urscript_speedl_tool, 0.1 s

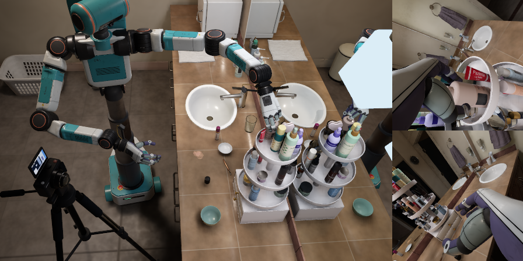R -139 1219 911, 88 29 37, 38 4 -93, 63, tips 15 8 122, 21 87 123, 4 87 123, -12 87 119, -27 88 105. L 363 1030 925, 42 90 -12, 3 12 99, 44, tips 15 -17 122, 24 -76 123, 7 -77 123, -8 -28 64, -17 -31 56. Camera 1602, 3 76 65, 100 -4 0

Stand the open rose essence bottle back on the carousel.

speedl(in_tool([0.000, -0.002, 0.002, 0.00, 0.00, 0.00]), a=5) # right
rq_move(81) # right
set_thumb([0.000, 0.000, 0.000]) # right
set_index([0.000, 0.000, 0.000]) # right
set_middle([0.000, 0.000, 0.000]) # right
set_ring([0.000, 0.000, 0.000]) # right
set_little([0.000, 0.000, 0.000]) # right
speedl(in_tool([-0.001, 0.004, 0.000, 0.00, 0.00, 0.00]), a=5) # left
rq_move(129) # left
set_thumb([-0.011, 0.017, -0.004]) # left
set_index([0.002, -0.010, 0.001]) # left
set_middle([0.000, -0.010, -0.001]) # left
set_ring([0.000, 0.000, 0.000]) # left
set_little([0.000, 0.000, 0.000]) # left
